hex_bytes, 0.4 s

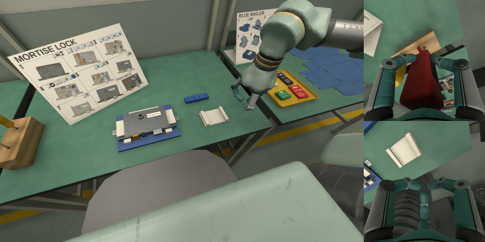R 220 368 332, 0 100 0, 73 0 -68, 15, tips 0 -15 132, 14 8 132, -13 8 133. L -613 355 206, 0 100 0, 29 0 -96, 39, tips 0 23 145, 24 -13 146, -27 -15 146. Base. Camera 537, 0 82 57, 100 0 0

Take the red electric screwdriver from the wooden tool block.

800800800800800800E4C800800800800800800800800800B6677A67F809800D21D48800800800800800800800800800800800800
